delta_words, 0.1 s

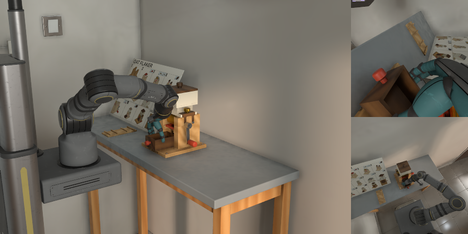R -72 554 1634, 15 98 12, -55 -2 84, 68, tips 13 0 104, 20 80 105, 6 81 105. Base. Camera 610, 0 28 96, 100 1 0

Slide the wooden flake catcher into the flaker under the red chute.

R right 10 down 1 away 3 ccw 1 close 15t500512500i499493501m500495500 B500500500
